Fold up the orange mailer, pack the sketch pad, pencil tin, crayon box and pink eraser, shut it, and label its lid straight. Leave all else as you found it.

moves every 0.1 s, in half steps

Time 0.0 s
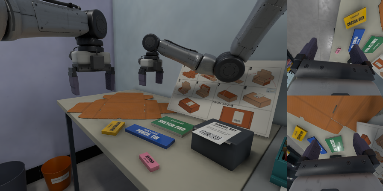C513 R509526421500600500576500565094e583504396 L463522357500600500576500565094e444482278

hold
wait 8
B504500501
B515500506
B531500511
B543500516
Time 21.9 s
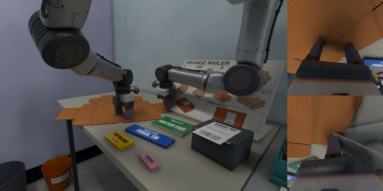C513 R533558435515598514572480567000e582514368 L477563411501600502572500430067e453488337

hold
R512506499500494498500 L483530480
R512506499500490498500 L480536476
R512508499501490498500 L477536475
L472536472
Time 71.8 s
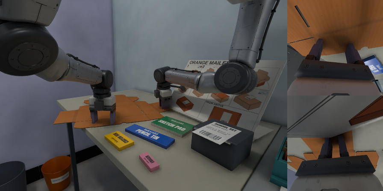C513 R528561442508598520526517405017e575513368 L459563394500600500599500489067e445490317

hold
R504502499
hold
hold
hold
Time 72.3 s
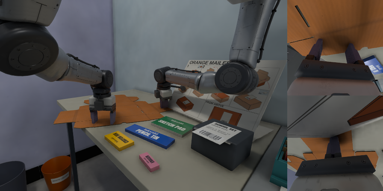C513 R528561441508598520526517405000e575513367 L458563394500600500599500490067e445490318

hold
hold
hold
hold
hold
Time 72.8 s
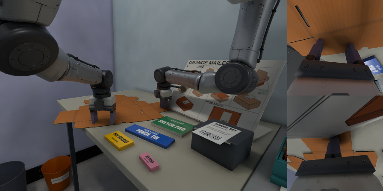C513 R528561441508598520526517405000e575513367 L458563394500600500600500490067e445490318

hold
hold
hold
hold
hold
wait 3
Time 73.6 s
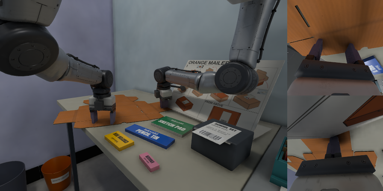C513 R528561441508598520526517405000e575513367 L458563394500600500600500491067e445490318

hold
hold
hold
hold
hold
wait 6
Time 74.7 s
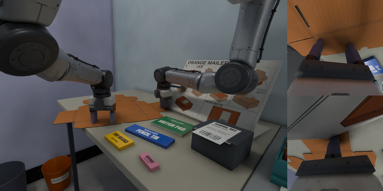C513 R528561441508598520526517405000e575513367 L458563394500600500600500491067e445490318

hold
R494494493500500498540
R484486487500502500540
R486486487499506502540
R496494491499512502540
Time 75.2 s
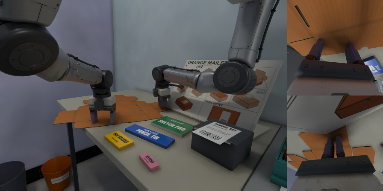C513 R526558439508598519523517404014e573512366 L458563394500600500600500491067e445490318

R502498493499514502540e501500498
R502498491501514504540e509502502
R504498493501514504540e511502503
R502498491499514502540
R502498493499514502540e500500498
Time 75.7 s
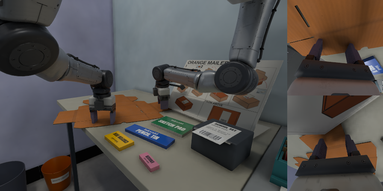C513 R526558438508598518510517402059e574512366 L458563394500600500600500491067e445490318

R502498493499514502538
R510500498
R513504503500504502500
R516510506
R516516504500500500500
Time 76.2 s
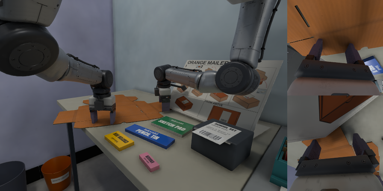C513 R528559438507598518505517402092e574512365 L458563394500600500600500491067e445490318

R513518501
R508518500
hold
hold
R502504500500500500488
hold
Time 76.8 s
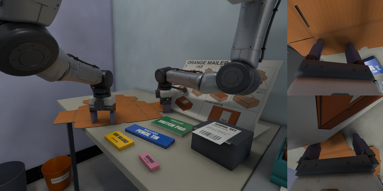C513 R529561439507598517505516401092e575513365 L458563394500600500600500491067e445490318

hold
hold
hold
hold
R504502499502500500460
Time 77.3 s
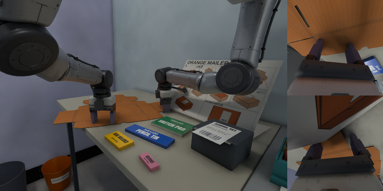C513 R529561439507598517505516401080e575513365 L458563394500600500600500491067e445490318

R504502499502500500460
R503504497500502500460
R504504501502506500460
R503502503502508501460
R503502505505510503460
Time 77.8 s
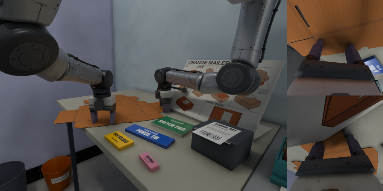C513 R529562438508598515510514402068e576513366 L458563394500600501599500490067e445490318

R503502505505512503460
hold
R504500507
hold
hold
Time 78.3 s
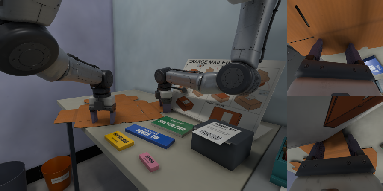C513 R529562438508599515512514402066e576513366 L458563394500600501599500490067e445490318

hold
hold
hold
hold
hold
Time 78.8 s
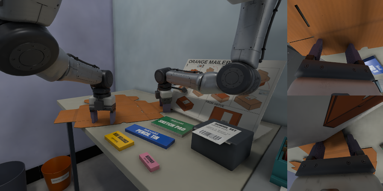C513 R529562438508599515512514402066e576513366 L458563394500600501599500490067e445490318

hold
hold
hold
hold
hold
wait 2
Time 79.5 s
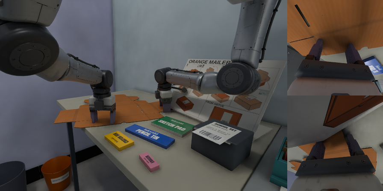C513 R529562438508599515512514402066e576513366 L458563394500600501599500490067e445490318

hold
hold
hold
hold
hold
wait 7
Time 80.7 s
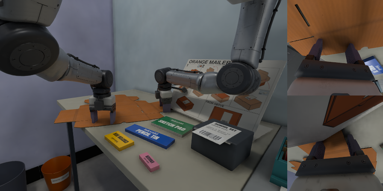C513 R529562438508599515512514402065e576513366 L458563394500600501599500490067e445490318

hold
hold
hold
hold
hold
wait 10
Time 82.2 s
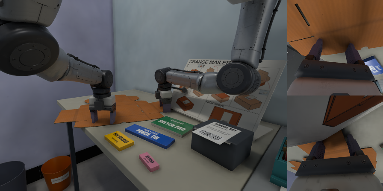C513 R529562438508599515512514402065e576513366 L458563394500600501599500490067e445490318

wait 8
R504500507507516502500
hold
hold
hold
hold
hold
hold
R503500505507516502500
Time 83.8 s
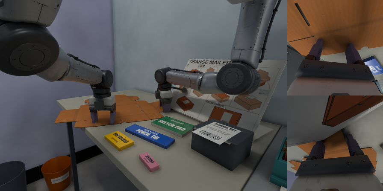C513 R529562438508599515512514402065e576513366 L458563394500600501600500490067e445490318

hold
hold
hold
R504500507507518502500
hold
hold
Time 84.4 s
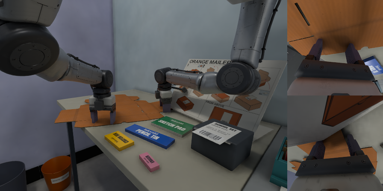C513 R529562438508598515510514402065e575513366 L458563394500600501599500490067e445490318

R503500505
hold
hold
R503500505507518504500
hold
hold
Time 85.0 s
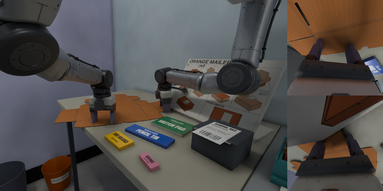C513 R529562437508598516510515402065e576513365 L458563394500600501599500490067e445490318

hold
hold
hold
hold
hold
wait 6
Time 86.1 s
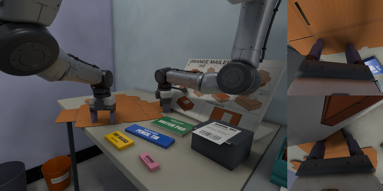C513 R529562437508598516510515402065e576513365 L458563394500600501599500490067e445490318

hold
hold
hold
R502500508507518502500
hold
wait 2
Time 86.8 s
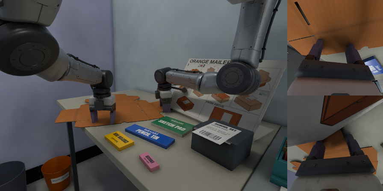C513 R529562437508598516509515402065e575513365 L458563394500600501600500490067e445490318

hold
hold
hold
hold
hold
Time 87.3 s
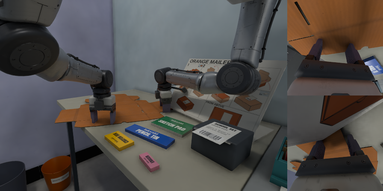C513 R529562437508598516509515402065e575513365 L458563394500600501600500490067e445490318

hold
hold
hold
hold
hold
hold
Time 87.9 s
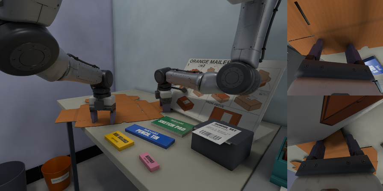C513 R529562437508598516509515402065e575513365 L458563394500600501599500490067e445490318

hold
hold
hold
R504500507507518502500
hold
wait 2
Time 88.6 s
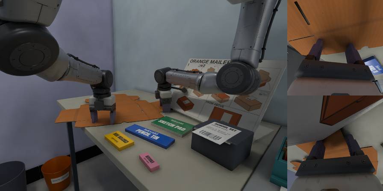C513 R529562437509598516509515402065e575513365 L458563394500600501599500490067e445490318

hold
hold
hold
hold
hold
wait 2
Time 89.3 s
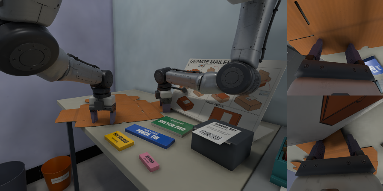C513 R529562437509598516508515402065e575513365 L458563394500600501599500490067e445490318

hold
hold
hold
hold
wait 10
R503500505507518504500
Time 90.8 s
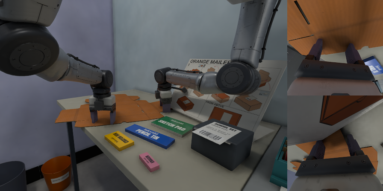C513 R529562438509598516508515402065e575513365 L458563394500600501599500490067e445490318

hold
hold
hold
hold
hold
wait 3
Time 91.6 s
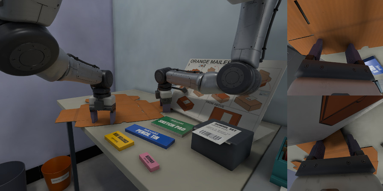C513 R529562437508598516508516402065e575513365 L458563394500600501599500490067e445490318

hold
hold
hold
hold
hold
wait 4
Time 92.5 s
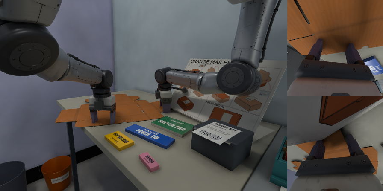C513 R529562437508598516508516402065e575513365 L458563394500600501599500490067e445490318

hold
hold
hold
hold
hold
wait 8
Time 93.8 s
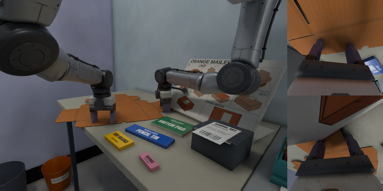C513 R529562437508598516508516402065e575513365 L458563394500600501599500490067e445490318

hold
hold
hold
hold
hold
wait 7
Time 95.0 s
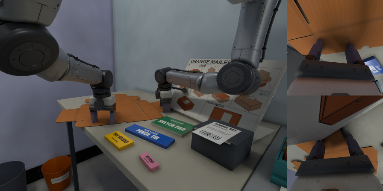C513 R529562437508598517508516402065e575513365 L458563394500600501599500490067e445490318

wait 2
R503504505 L503524489
R503508505
R503512505 L503526489
R503516505 L503528489
R505518503
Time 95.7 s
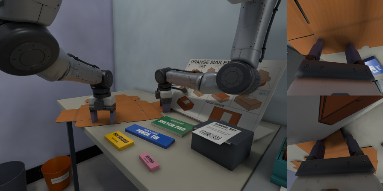C513 R529562438507599515508515401064e575512365 L458563395500600501599500490067e445490318

R505520503
R506522500
R508522498 L505528486
R507522494
R508522492
